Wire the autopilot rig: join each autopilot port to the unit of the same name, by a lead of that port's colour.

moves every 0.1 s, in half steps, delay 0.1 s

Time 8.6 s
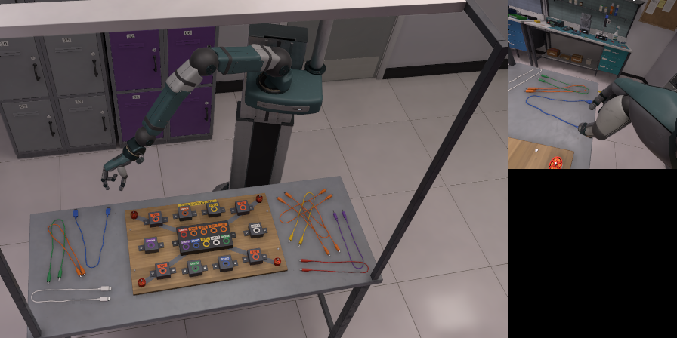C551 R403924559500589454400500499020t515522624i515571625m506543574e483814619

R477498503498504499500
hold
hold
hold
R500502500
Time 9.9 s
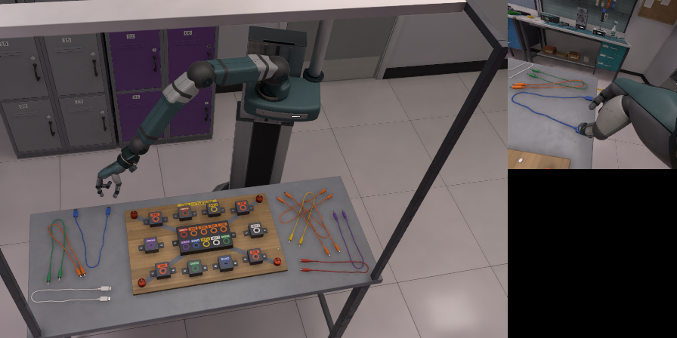C551 R399937560500588453400500501020t515522624i515571625m506543574e481829620

R502540501e500540500
R500540500e500540500
R500540500e500540500
R500538500e500538500
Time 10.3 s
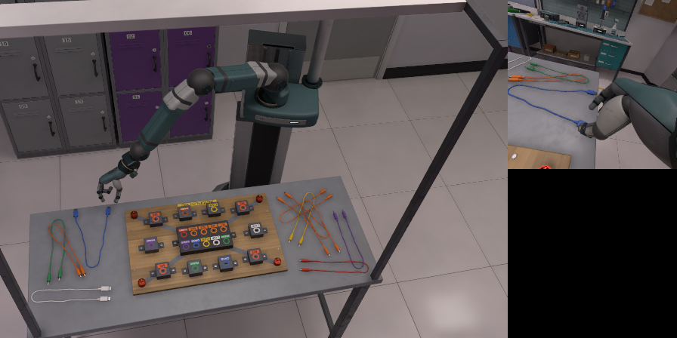C551 R399946560500588453400500501020t515522624i515571625m506543574e481838620

R500536500e500536500
R500532500e502534501
R500522500e503526502
hold
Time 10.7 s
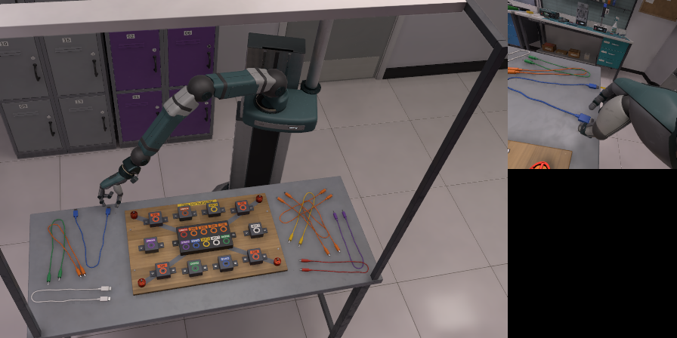C551 R399954560500588453400500501020t515522624i515571625m506543574e481846620

hold
hold
hold
hold
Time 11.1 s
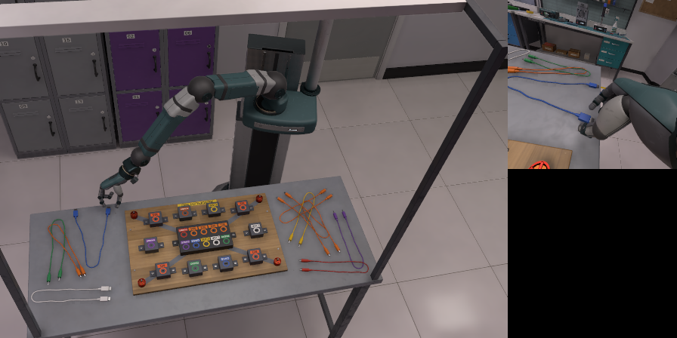C551 R399954560500588453400500501020t515522624i515571625m506543574e481847620

R491510492506494501500
R481520484512488500500
R481526484512490500500
R489522491506494501500
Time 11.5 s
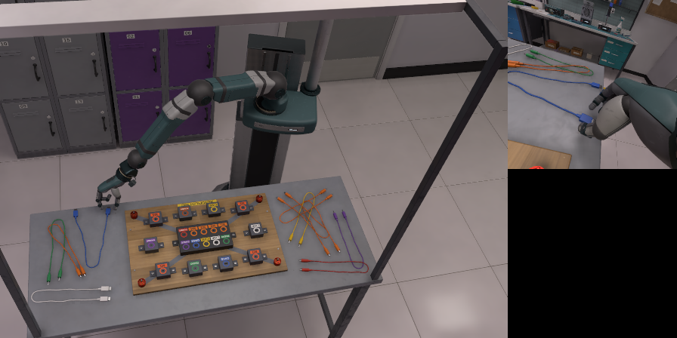C551 R396957558502591458400500496020t515522624i515571625m506543574e481851619

R498516496
R500514500
R500516500500500500500
R500516500
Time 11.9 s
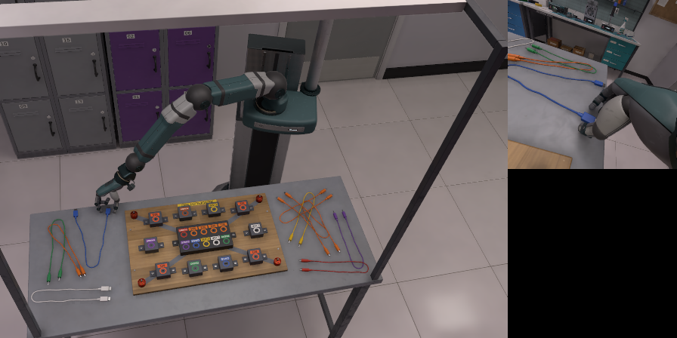C551 R395960557502591459400500494020t515522624i515571625m506543574e480856619

hold
hold
hold
R500506500
R500498500t499505500i500496500
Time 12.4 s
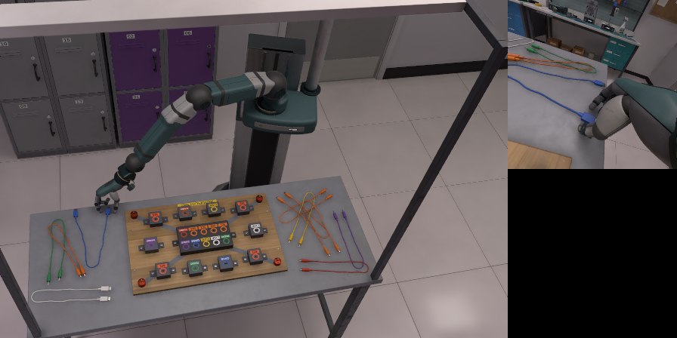C551 R395960557502591459400500494020t516522624i515571625m506543574e480857618

R502496501
Rt500504500i500496500
Rt500503500i500496500
Rt500499500i500499500
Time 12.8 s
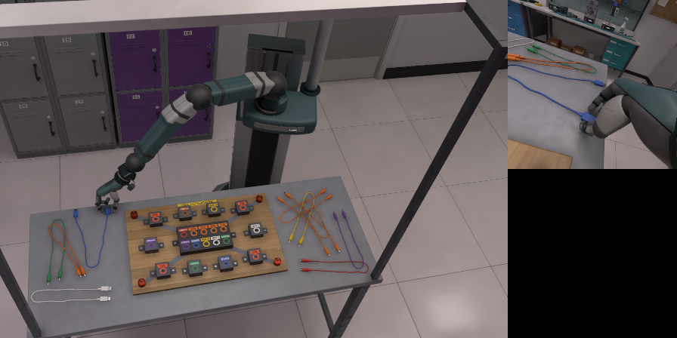C551 R396960557502591459400500494014t515526624i515568625m506543574e480856618

Rt501504499i501495499m500500499
R500500500t500502500i500498500m500500501
Ri500497500m500500499
Rt500505499i500494499m500500498
Rt500501500i500499500m500501500
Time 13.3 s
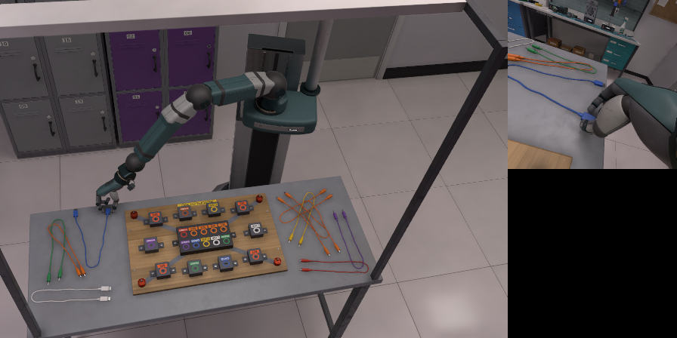C551 R396960557502591459400500494010t515529624i516564625m506543574e480856619

Rt500505499i500495499m500500499
R500502500t500498501i499503501m500500502
R500504500
R500504500i500504501
R500504500i500502500
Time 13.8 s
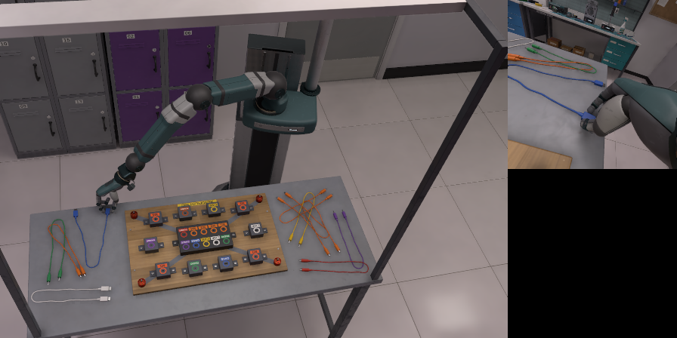C551 R396960557502591459400500494008t515530624i515563625m506543574e480856619

Rt500504500i501495500
Rt500505500
hold
Rt500501499i500498499
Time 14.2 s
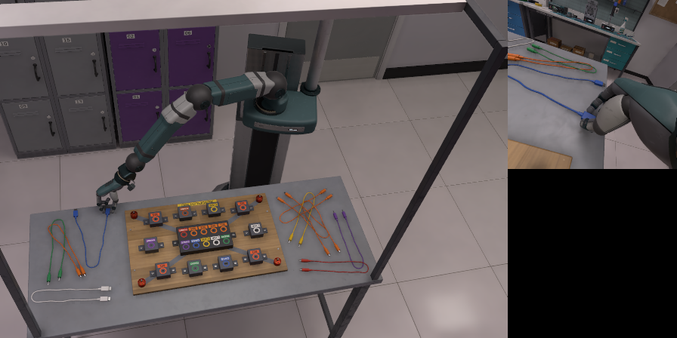C551 R396960557502591459400500494006t516531625i516561626m506544575e480856619

Rt500506498i500494498m500500499
Rt500510497i501490497m500500497
Rt501513496i502488496
Rm500500497
Rm500500497
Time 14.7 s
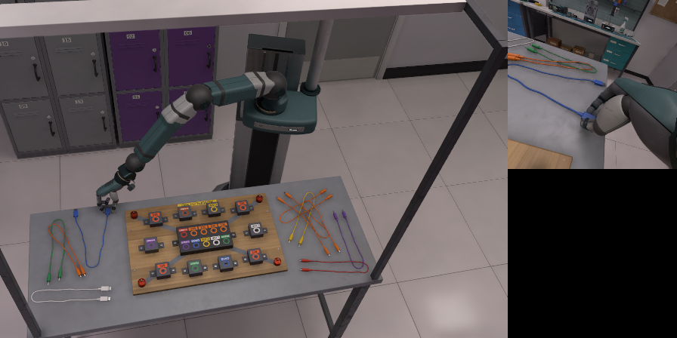C551 R396960557502591459400500494005t516532624i516559625m506544572e480856618

Rt500512497m500500497
Rm500500497
R498502499502498501500
R496500500511488502500m500500497
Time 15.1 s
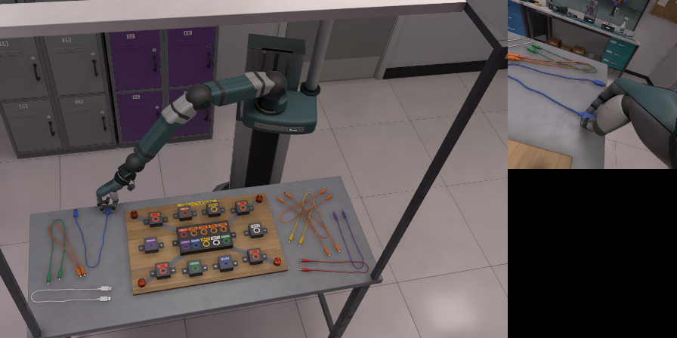C551 R396960557502591459400500494004t516532624i516559625m507544569e480856618

R488500500521478503500
R484498500526474503500t500510497i501491497m500500497
R487498499525472505500t500509498i501492498m500500497
R488498497524470507500t501508498i501494498
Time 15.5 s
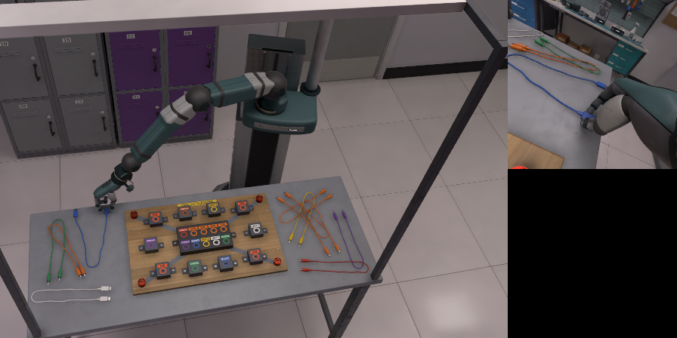C551 R394960558505596472402500482005t515532624i516559625m507544566e479858618

R488498497524470507500t500505499i500496499m500501499
R487498495521470508500
R487500495520470509500m500500501
R489500496519470511500m500500502
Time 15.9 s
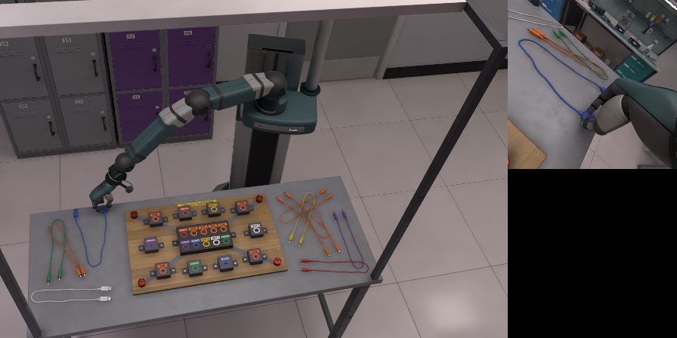C551 R391960558504599489408500461006t515532624i516560626m507545564e479863618

R490500494519470511500
R490500494518470513500
R490502494517470515500
R490500494516470516500
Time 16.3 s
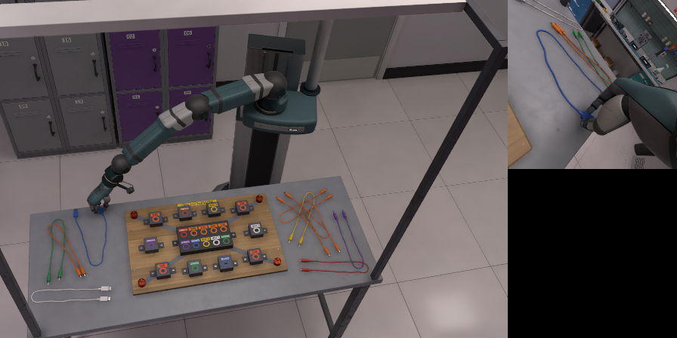C551 R389960557497600504419499442006t515532624i515560626m507545566e479868617

R491500492515470518500
R492502493515470518500
R492502493516470521500
R492502493515472522500
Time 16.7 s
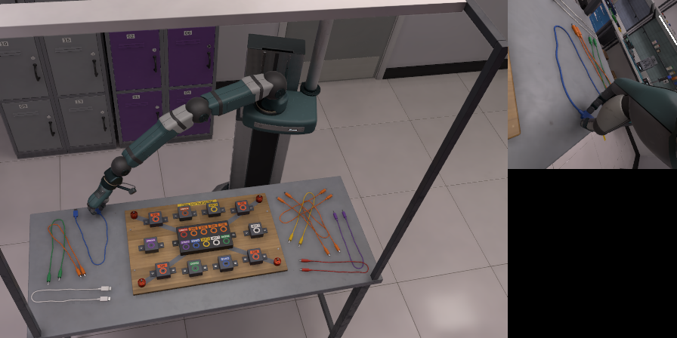C551 R386960556482598513434498425006t515532624i515560626m507545566e479871616

R492504493512474523500
R495504493512474523500
R495504493513474526500
R497504494512476528500
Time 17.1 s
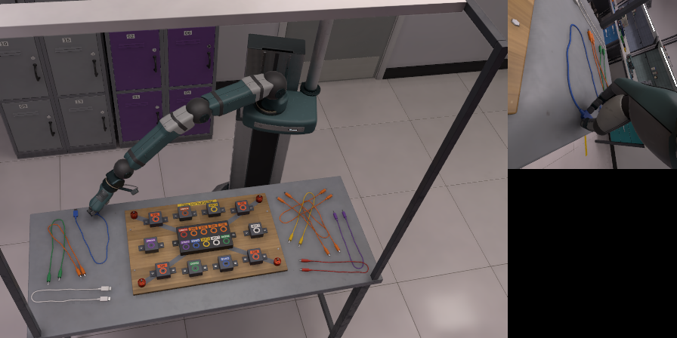C551 R384960555463592517451496413006t515532624i515560626m507545566e480870615

R496506495511478529500t501506498i501494498
R496506495510478531500
R496508495508480530500
R496508495507482532500t501507498i501493498m500500499
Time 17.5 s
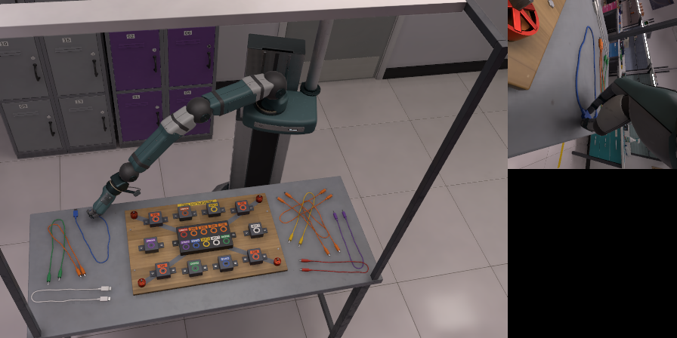C551 R383960553442580516467495406005t515532624i516560625m507545566e480869615

R495510497506484534500t501509498i501492498
R495512497505486535500t501510498i501491498m500500498
R495512497506488534500t502511497i502490497
R497510498504492521500t503512497i502489496m500500498
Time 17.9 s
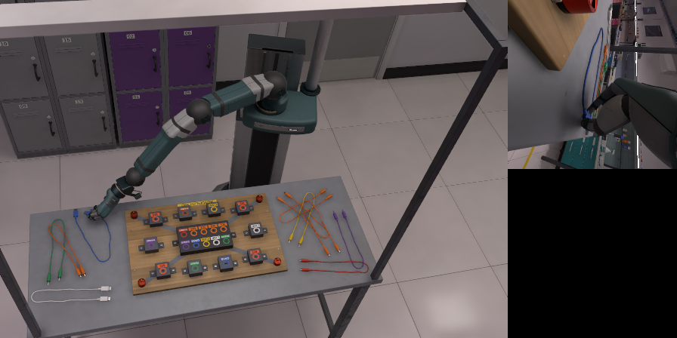C551 R381961552423563511480493402005t514532624i516560626m507545565e481871614

hold
hold
hold
Rt502509498i501492498
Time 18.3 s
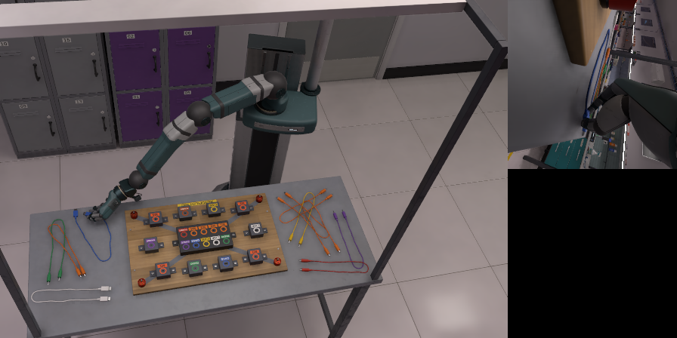C551 R380961552417555509485493401005t514532624i516559625m507545563e481873614

Rt501503499i500497499
Rt500499500i500501500
Rt500497500i500503500
Rt501496500i500503500
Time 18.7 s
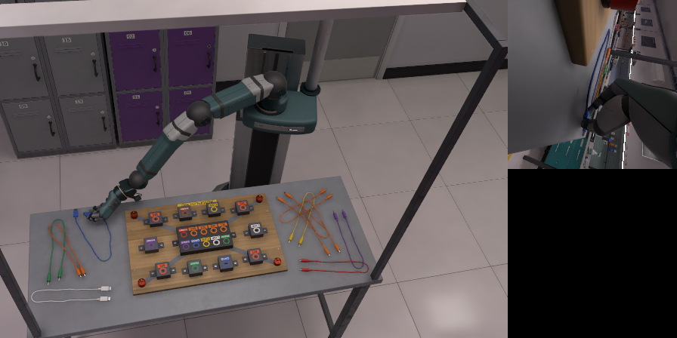C551 R380961552417555509485493401007t513531624i516561625m507545563e481873614

Rt501497500
hold
Rt502497501
hold
